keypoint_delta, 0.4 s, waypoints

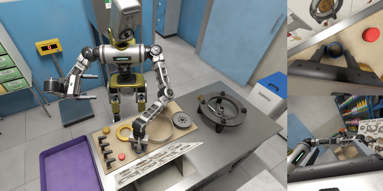R -250 544 599, 99 10 9, 6 28 -96, 110. L -34 919 455, -3 99 -14, -98 0 21, 64. Base. Camera 946, 0 71 70, 100 1 0

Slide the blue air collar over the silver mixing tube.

R500500500 L500500500525500495475499506 B500500500
